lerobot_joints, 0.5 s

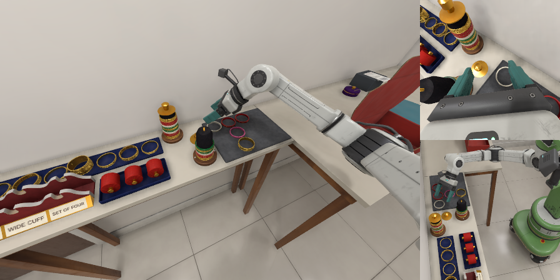R joints 78 61 -73 91 -99 65 -28, 881 -181 1012, 60 36 -71, 51 -86 -1, 78. Torso joints 450. Base. Camera 504 143 1373, 53 -45 -72, -64 -77 0
{"j1.pos": 78.2, "j2.pos": 61.3, "j3.pos": -73.4, "j4.pos": 91.1, "j5.pos": -99.3, "j6.pos": 64.8, "j7.pos": -27.8, "grip.pos": 83, "t1.pos": 450.2, "forward.pos": 0.0, "left.pos": 0.0, "turn_left.pos": 0.0}

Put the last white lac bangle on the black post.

{"j1.pos": 75.0, "j2.pos": 59.0, "j3.pos": -73.1, "j4.pos": 77.9, "j5.pos": -94.7, "j6.pos": 63.1, "j7.pos": -43.3, "grip.pos": 83, "t1.pos": 450.2, "forward.pos": 0.0, "left.pos": 0.2, "turn_left.pos": 0.0}
